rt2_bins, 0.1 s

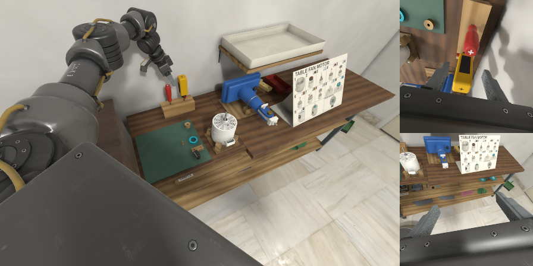R 450 -378 440, 72 42 -56, 66 -66 36, 110. L 651 556 223, 28 -19 -94, 57 82 0, 64. Base. Head 33 52. Camera 114 41 712, 52 33 -79, 54 -84 0

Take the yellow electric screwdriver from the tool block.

0 128 128 128 128 128 128 0 128 128 128 128 128 128 107 128 128 128 128 128
